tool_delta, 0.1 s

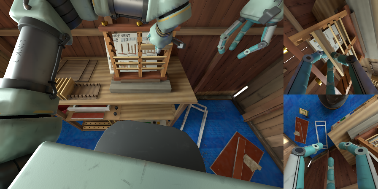R 330 176 337, 0 100 0, -44 1 90, 49, tips 0 -33 147, 28 16 147, -28 16 147. L 75 222 478, -1 69 72, 1 72 -69, 12, tips 0 10 147, 13 -9 147, -14 -9 147. Base. Camera 561, 0 80 61, 100 0 0

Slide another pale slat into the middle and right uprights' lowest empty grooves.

R500500500500500500499t500499500i500499500m500499500 L499500515500500500488t500489494i497508497m503508497 B500500500
